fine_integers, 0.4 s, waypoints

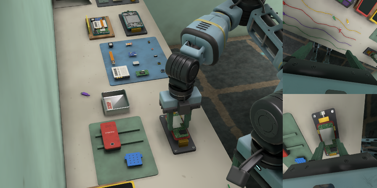R 349 -461 44, 1 0 -100, -98 21 -1, 41. L 430 -46 242, 0 0 -100, 0 -100 0, 110. Camera 777 227 805, -32 -71 -62, -91 42 -2
34856,-46063,4436,-19700,24380,-54,4056,43004,-4571,24196,31412,33,3,11000

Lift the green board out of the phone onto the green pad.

35001,-46103,5748,-19699,24381,-53,3708,43003,-4570,24194,31411,33,2,11000
